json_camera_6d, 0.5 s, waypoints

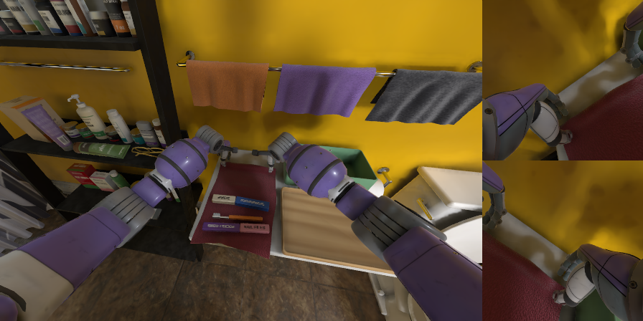R 126 24 689, 0 71 71, 16 -70 70, 28, tips 15 25 124, 24 69 125, 6 67 126, -10 40 66. L -69 0 714, 0 71 71, -16 70 -70, 29, tips 15 -24 124, 24 -68 126, 6 -68 125, -10 -40 66. Base. Head 9 45. Camera 533, 0 -71 -70
{"right": {"position": [0.126, 0.024, 0.689], "rotation": [-0.987, -0.112, 0.111, 0.158, -0.698, 0.699], "gripper": 0.028, "thumb": [0.015, 0.025, 0.124], "index": [0.024, 0.069, 0.125], "middle": [0.006, 0.067, 0.126], "ring": [-0.010, 0.040, 0.066]}, "left": {"position": [-0.069, 0.000, 0.714], "rotation": [0.987, 0.116, -0.112, -0.161, 0.697, -0.698], "gripper": 0.029, "thumb": [0.015, -0.024, 0.124], "index": [0.024, -0.068, 0.126], "middle": [0.006, -0.068, 0.125], "ring": [-0.010, -0.040, 0.066]}, "base": [0.000, 0.000, 0.000], "head": [0.161, 0.779]}

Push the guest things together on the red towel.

{"right": {"position": [0.114, 0.035, 0.615], "rotation": [-0.988, -0.112, 0.111, 0.157, -0.779, 0.608], "gripper": 0.016, "thumb": [0.015, 0.032, 0.123], "index": [0.023, 0.066, 0.125], "middle": [0.006, 0.064, 0.124], "ring": [-0.010, 0.041, 0.065]}, "left": {"position": [-0.082, 0.012, 0.638], "rotation": [0.987, 0.113, -0.113, -0.159, 0.776, -0.611], "gripper": 0.017, "thumb": [0.016, -0.031, 0.123], "index": [0.024, -0.065, 0.125], "middle": [0.006, -0.065, 0.124], "ring": [-0.010, -0.040, 0.065]}, "base": [0.000, 0.000, 0.000], "head": [0.163, 0.779]}
